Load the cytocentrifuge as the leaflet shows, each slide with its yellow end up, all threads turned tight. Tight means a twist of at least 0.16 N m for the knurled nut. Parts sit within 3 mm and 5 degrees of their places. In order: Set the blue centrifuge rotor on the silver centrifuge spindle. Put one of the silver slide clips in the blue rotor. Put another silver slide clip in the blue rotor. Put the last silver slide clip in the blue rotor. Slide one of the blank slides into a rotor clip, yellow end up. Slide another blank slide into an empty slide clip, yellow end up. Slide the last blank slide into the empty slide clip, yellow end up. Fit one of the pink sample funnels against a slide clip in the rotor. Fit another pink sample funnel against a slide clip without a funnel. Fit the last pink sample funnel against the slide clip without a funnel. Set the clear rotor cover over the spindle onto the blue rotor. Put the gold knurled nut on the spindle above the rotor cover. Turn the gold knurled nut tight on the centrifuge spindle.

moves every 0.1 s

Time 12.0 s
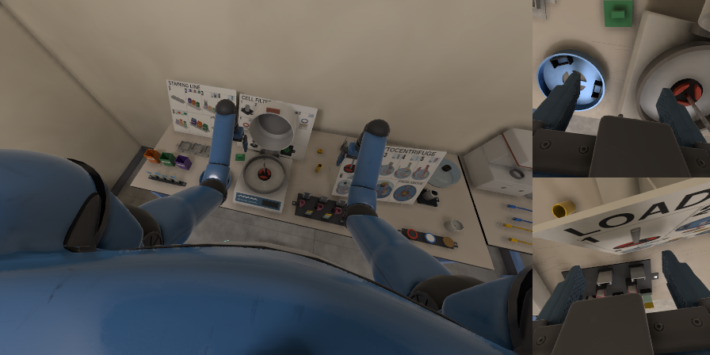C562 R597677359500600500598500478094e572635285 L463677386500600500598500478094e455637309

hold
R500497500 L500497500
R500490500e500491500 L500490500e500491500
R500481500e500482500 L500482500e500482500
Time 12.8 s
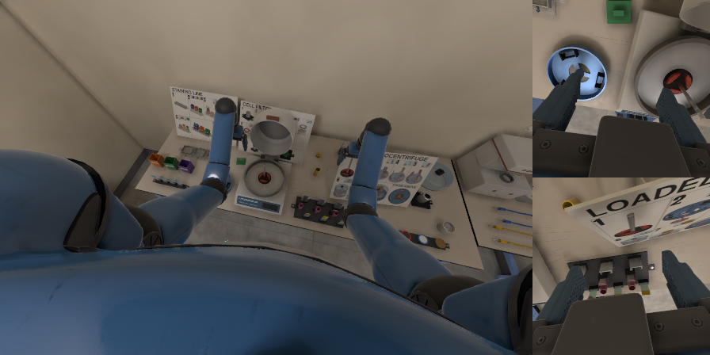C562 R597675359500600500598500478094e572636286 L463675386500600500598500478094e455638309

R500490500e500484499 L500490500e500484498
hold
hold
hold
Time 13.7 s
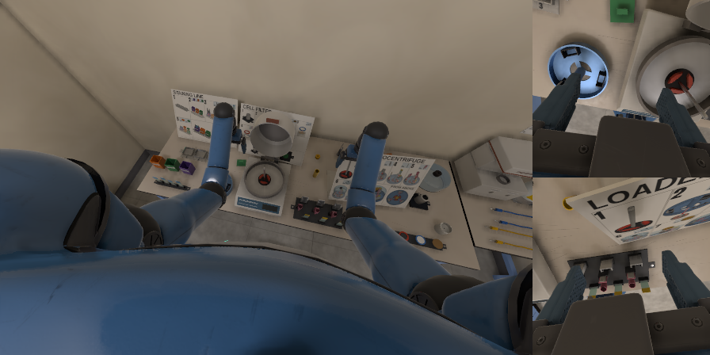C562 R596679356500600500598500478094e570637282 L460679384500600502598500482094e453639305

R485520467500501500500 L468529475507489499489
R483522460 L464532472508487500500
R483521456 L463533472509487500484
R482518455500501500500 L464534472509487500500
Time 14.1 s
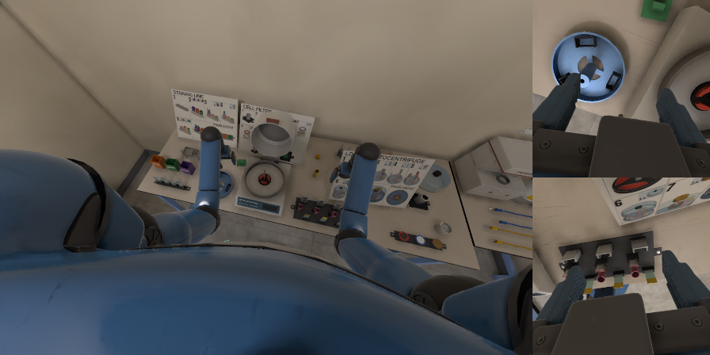C562 R589688340500600500597500478094e565647266 L445693373500599514600500501094e448648286

R482516454 L465533473508487501481
R483513454 L470531477506489502500
R483510453 L477528483505491501500
R483506452500501500500 L487520490503495501500
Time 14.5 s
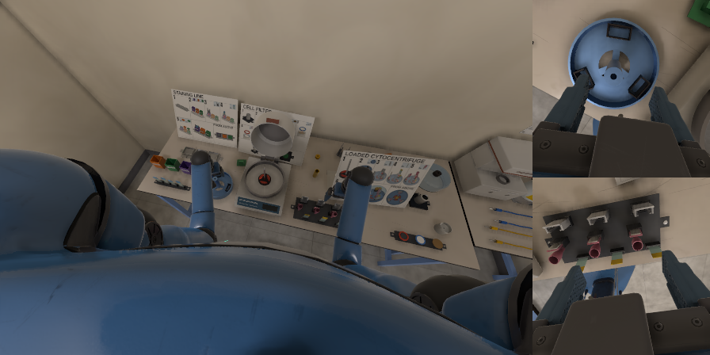C562 R580694319500600501597500477094e557652244 L432707363496597523598500518075e447651271

R483503452 L495512496
R484500452499501500500 L499505500
R484497452
R484494452
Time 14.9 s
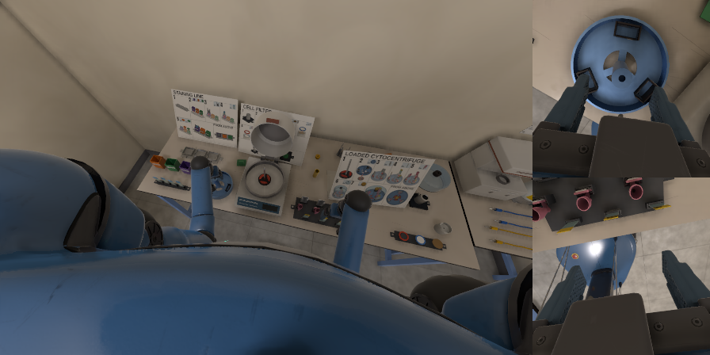C562 R573694298501600500597500475094e551651222 L431711362495597524598500519075e447652269

R485491453500501501500
R486487454
R487486458
R491489470499501500500
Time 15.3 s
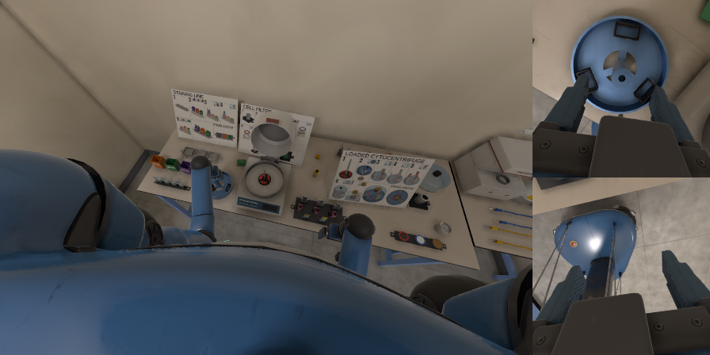C562 R566689278500600501597500474094e545645202 L431711362495597524598500519075e447652270

R495493482
R498497493
hold
hold
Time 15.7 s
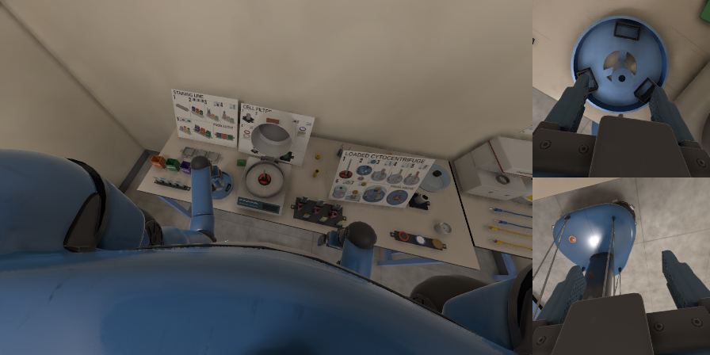C562 R565687273500600500596500473094e544643197 L431711362495597524598500519075e447652269

R500500500
L500501499500500500493
L500506501
L500512503500500500481
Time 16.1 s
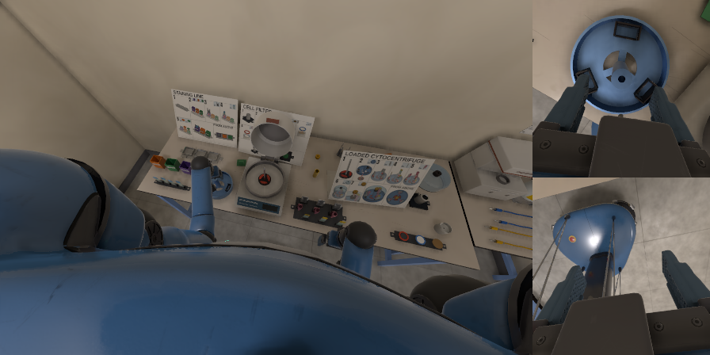C562 R565687273500600500596500473094e544643197 L431712363495597524598500519075e447652270

L499518505
L499523506500500500476
L499523505
L499520505501500500496
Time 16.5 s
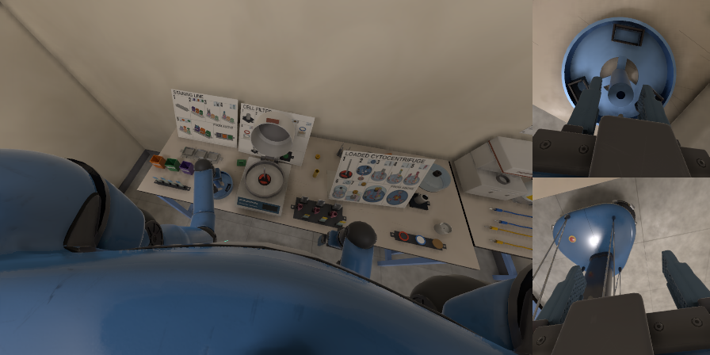C562 R565687273500600500596500473094e544643197 L430721365495597524598500519046e447651273

L499515503
L499509501
L500503501
hold
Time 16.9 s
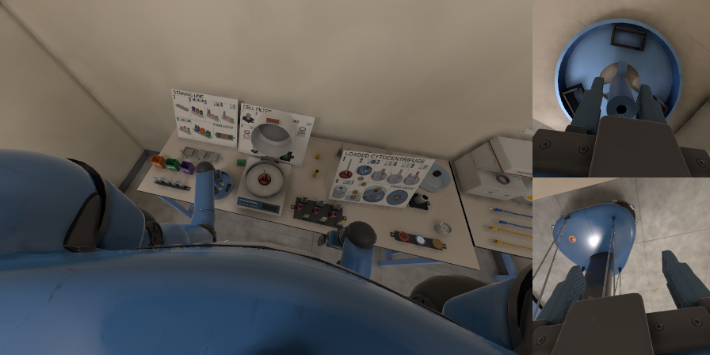C562 R565687273500600500596500473094e544643197 L430726366495597525598500519041e446651275

hold
L500500500500500500460
L500500500500500499460
L500500500500500499460
L500499499500500500462
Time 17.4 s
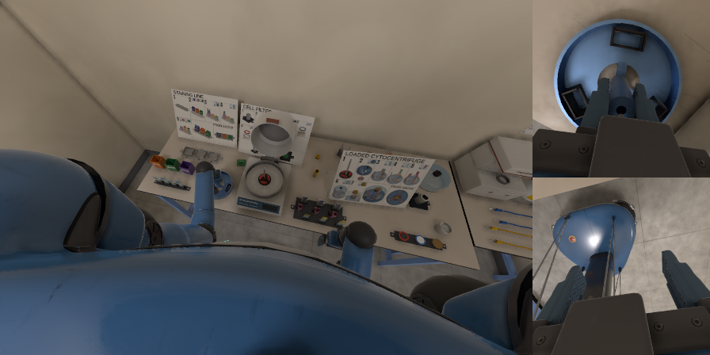C562 R565687273500600500596500473094e544643197 L430726366496597525598499519028e446651275

hold
L500500500
L500499500
L500493500
L500486500
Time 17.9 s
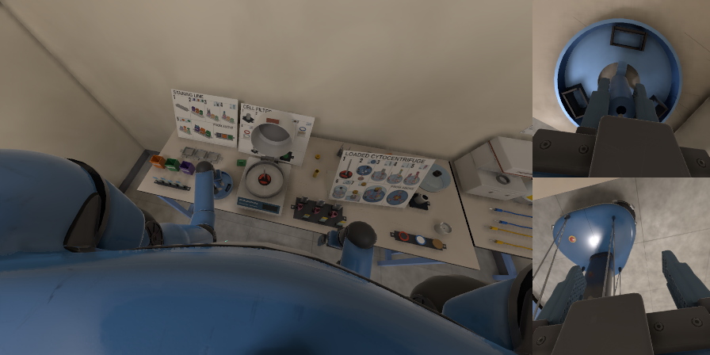C562 R565687273500600500596500473094e544643197 L430725366496597524598500519028e446651274

L500474501
L500463500
L501458499
L502459499
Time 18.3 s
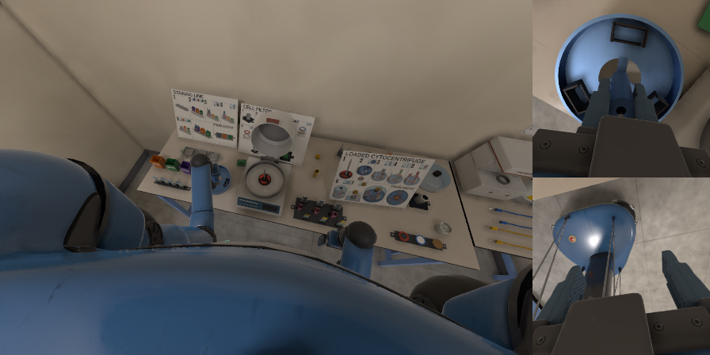C562 R565687273500600500596500473094e544643197 L430709366496597524598500519027e447651273

L505462500
L511463501500502500500
L522463500500505500500
L531463499501507500500
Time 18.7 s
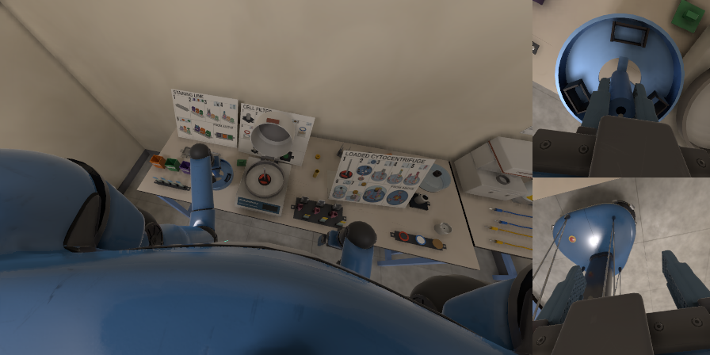C562 R565687273500600500596500473094e544643197 L438694365497597524599500514028e448651273

L537464498501508500500
L539464498500509500500
L539464499500509500500
L539466499501508500500
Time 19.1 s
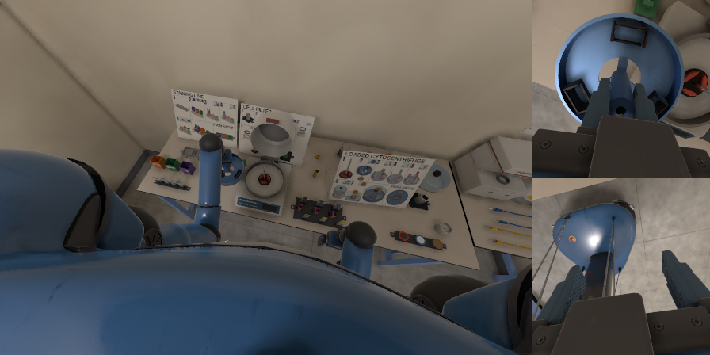C562 R565687273500600500596500473094e544643197 L454679365500597524600500501028e450651275

L541470498501508500500
L543474497500509500500
L545480497500509499500
L547485496501508499500
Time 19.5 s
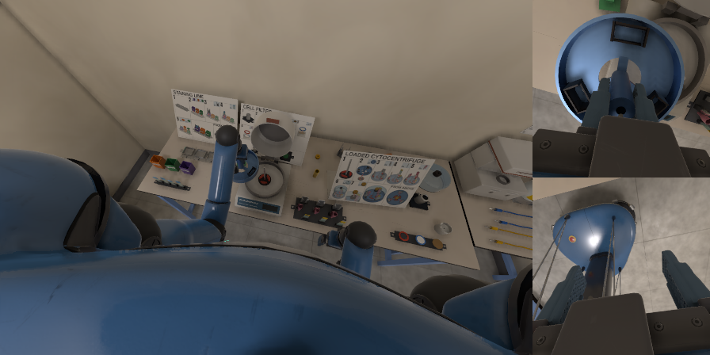C562 R565687273500600500596500473094e544643197 L473670363503597524599500489028e454650280

L550491494501509500500
L549496494501509500500
L542500495500507500500
L532502496500505499500
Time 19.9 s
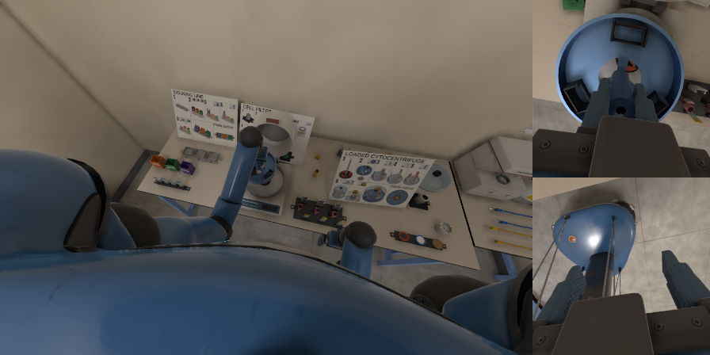C562 R565687273500600500596500473094e544643197 L493669361505597524597500477028e459649282

L518503498500503499500
L506503499
hold
L499499499
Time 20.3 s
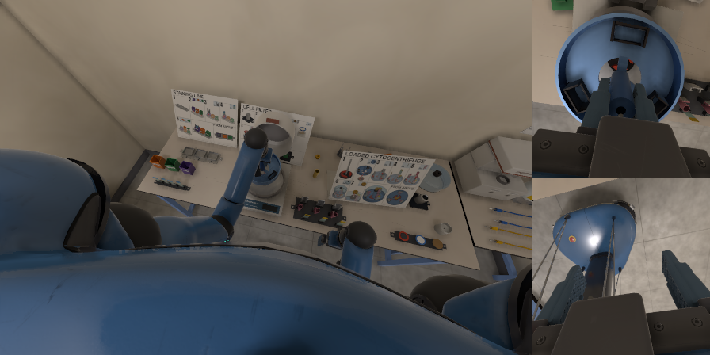C562 R565687273500600500596500473094e544643197 L496671360506597523597500476028e461648282

hold
hold
hold
hold
L500497499
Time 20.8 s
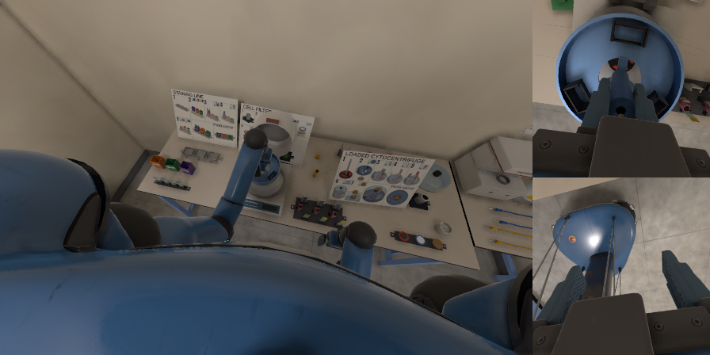C562 R565687273500600500596500473094e544643197 L496671360506597523597500476028e460649281

L500496499501500500500
hold
hold
hold
L501498500
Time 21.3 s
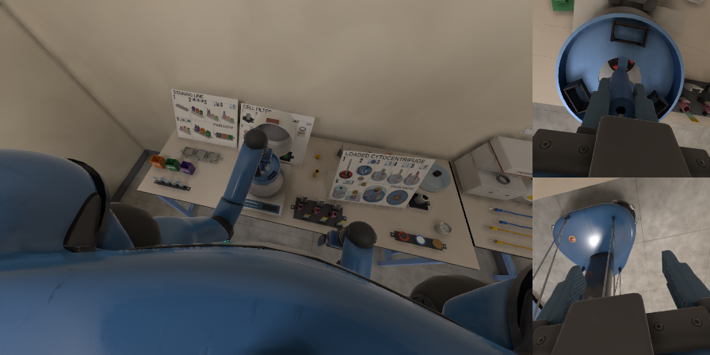C562 R565687273500600500596500473094e544643197 L496671360506597524597500476028e460649281

L502499502499500500500
L502499503497500501500
L502499503
L502499504498501500500
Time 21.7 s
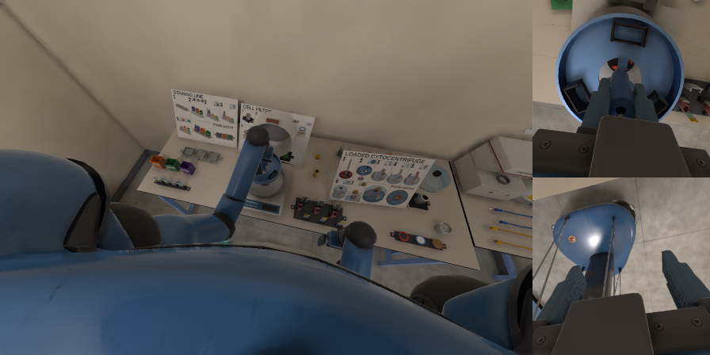C562 R565687273500600500596500473094e544643197 L497672362505598521597500476028e462648284

L502499504498501500500
L502498503498500501500
L502499503498500501500
L502499503498500501500
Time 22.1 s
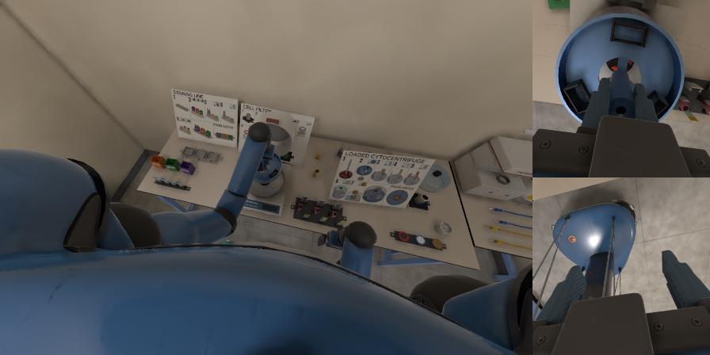C562 R565687273500600500596500473094e544643197 L498672364504598517597500475028e463646287

L502500503498500500500
L503499504498500500500
L502500503498500501500
L501502501
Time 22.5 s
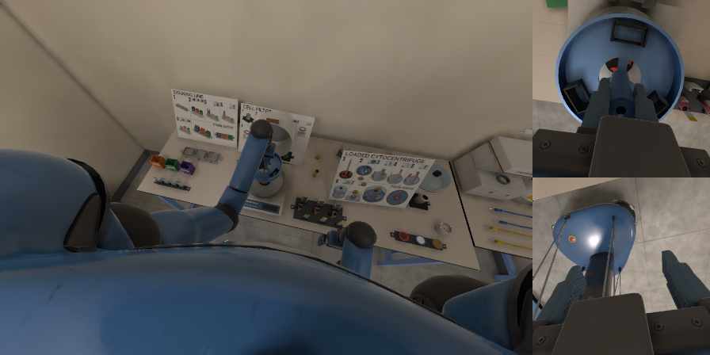C562 R565687273500600500596500473094e544643197 L499674365503599514597500475028e465645290

L500503499
L500503499
L500503499
L499503499
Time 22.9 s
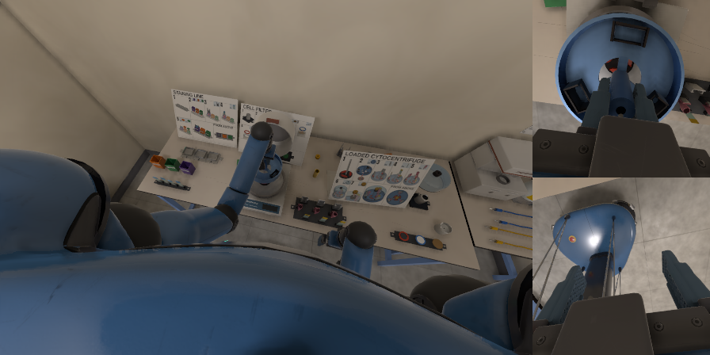C562 R565687273500600500596500473094e544643197 L499676365503599514597500475028e464645290

L500501499
L500499499
hold
hold
L500501499
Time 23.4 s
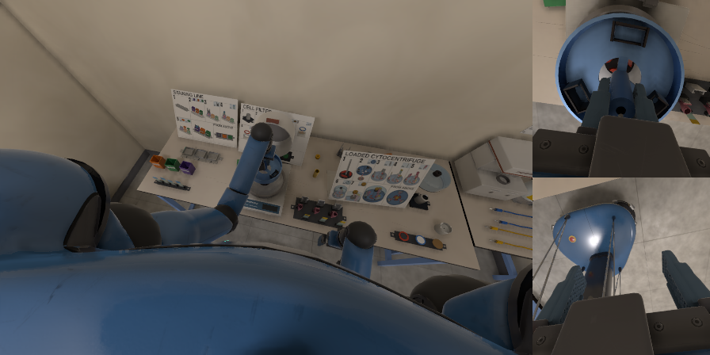C562 R565687273500600500596500473094e544643197 L499677365503599514597500475028e464646289

L500506499
L500513499
L500519499
L500522499
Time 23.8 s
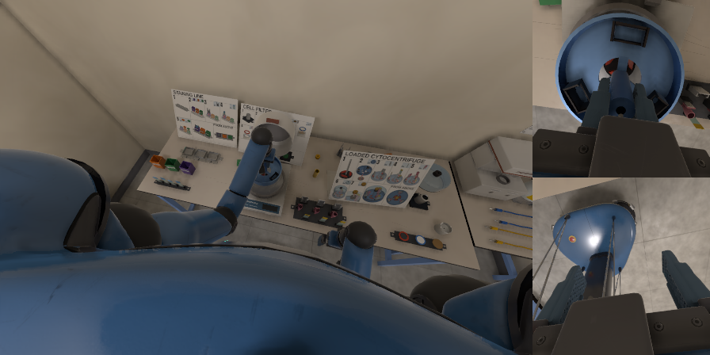C562 R565687273500600500596500473094e544643197 L499683365503599514597500475028e463646287

L500522500
L500523499
L500523499
L500523499
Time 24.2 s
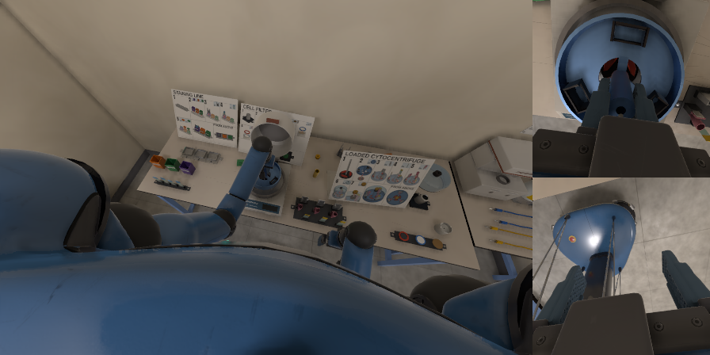C562 R565687273500600500596500473094e544643197 L499695365503599514597500475028e462647286

L499521499
L499516499
L500510499
L500506499
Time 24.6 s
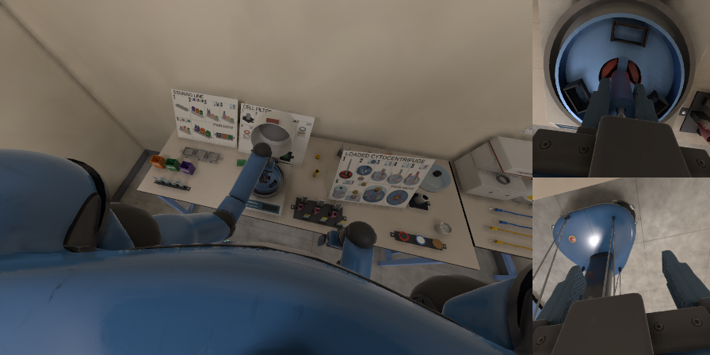C562 R565687273500600500596500473094e544643197 L499704365503599514597500475028e462647285

L500504499
L500502499
hold
L500498500
hold
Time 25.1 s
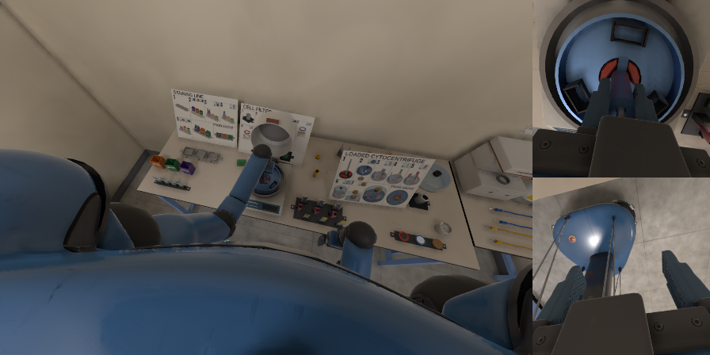C562 R565687273500600500596500473094e544643197 L499706365504599514597500475028e462647285

hold
hold
L500500500500499500516
hold
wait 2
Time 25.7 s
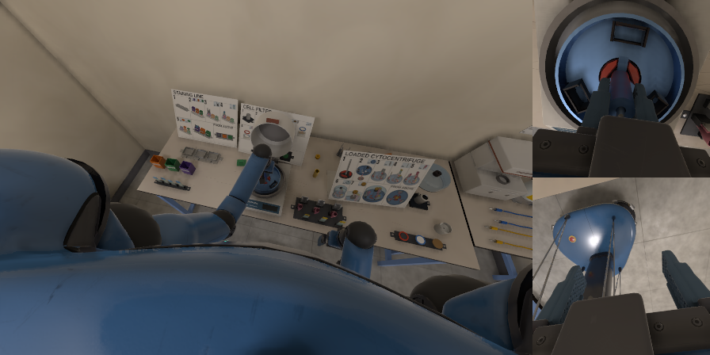C562 R565687273500600500596500473094e544643197 L499706366503599514597500476028e462647286

hold
hold
L499499499
L499496495
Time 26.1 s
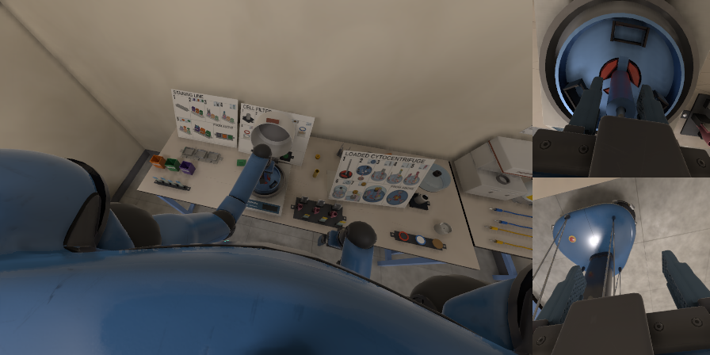C562 R565687273500600500596500473094e544643197 L499706365503599514597500476044e462647285

L497492489
L494487480
L491482472
L485483465499499500500
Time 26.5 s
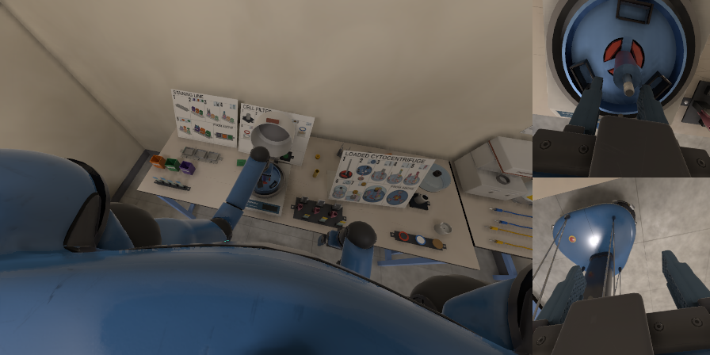C562 R565687273500600500596500473094e544643197 L496700357504599514597500476044e459650277

L479485460498499500500
L474488457497499501500
L470491455496498501500
L469493454496498501500
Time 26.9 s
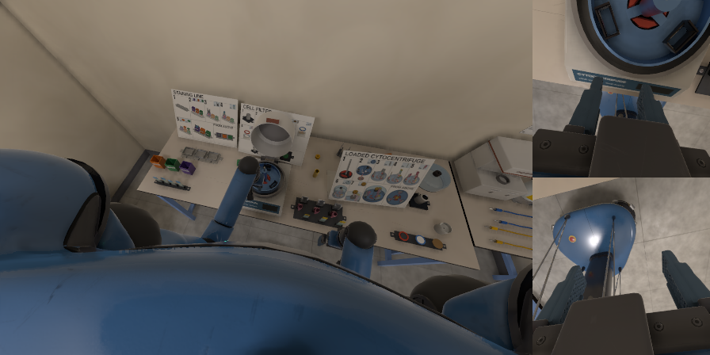C562 R565687273500600500596500473094e544643197 L485694339503599511598500478044e451652262

L469493455496498501500
L469492455496498501500
L469492454496498501500
L469492454496498501500
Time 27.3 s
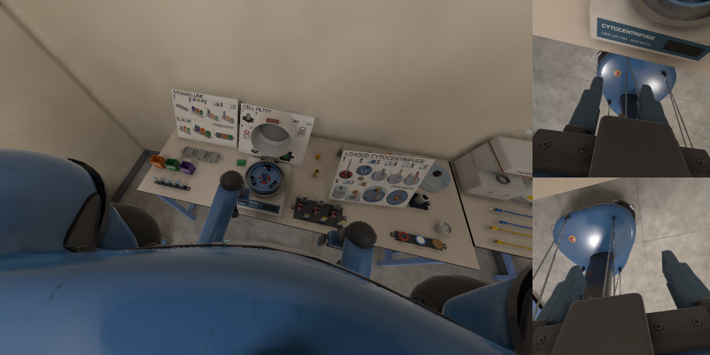C562 R565687273500600500596500473094e544643197 L471691319502600505598499480044e443651243

L470492455497498501500
L472493459497498501500
L476494465497498501500
L483496475
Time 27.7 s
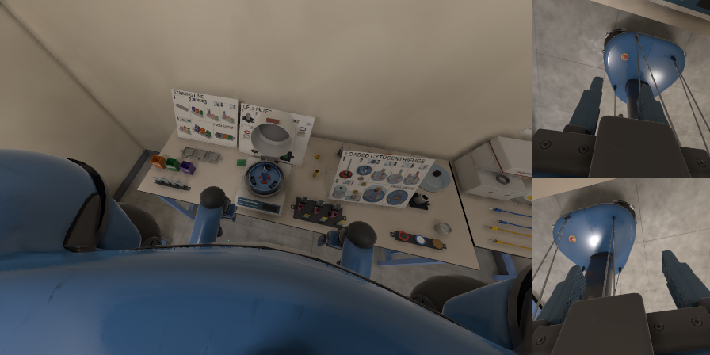C562 R565687273500600500596500473094e544643198 L459687301501600501599499484044e442645224

L490498486498499501500
L496499494
L499500499
hold
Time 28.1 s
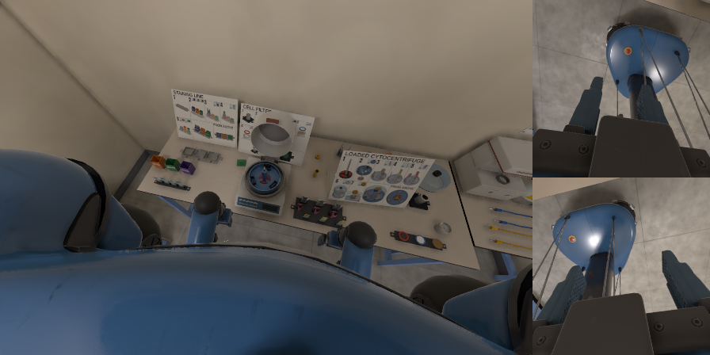C562 R565687273500600500596500473094e544643197 L456687297500600500599500484044e443643220

hold
hold
hold
B501503505
